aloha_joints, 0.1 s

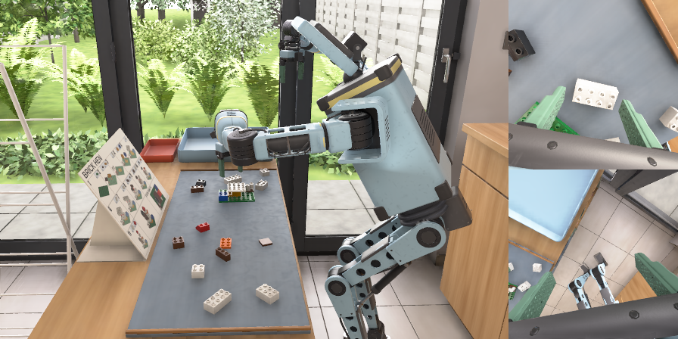R joints 153 55 -87 99 -67 115 -109, 459 -320 1111, 0 0 -100, -38 -93 0, 110. L joints 111 25 -82 88 80 -92 33, 555 108 816, 0 -1 -100, -49 -87 0, 75. Torso joints 338. Base. Camera -136 1547 1446, 36 -86 -36, -92 -38 0
[1.939, 0.437, -1.439, 1.534, 1.402, -1.611, 0.568, 0.68, 2.662, 0.968, -1.517, 1.724, -1.163, 2.002, -1.899, 1.00, 0.338, 0.000, 0.000, 0.000]

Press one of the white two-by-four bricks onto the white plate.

[1.933, 0.438, -1.441, 1.543, 1.398, -1.608, 0.568, 0.68, 2.662, 0.968, -1.517, 1.724, -1.163, 2.002, -1.899, 1.00, 0.338, 0.000, 0.000, 0.000]
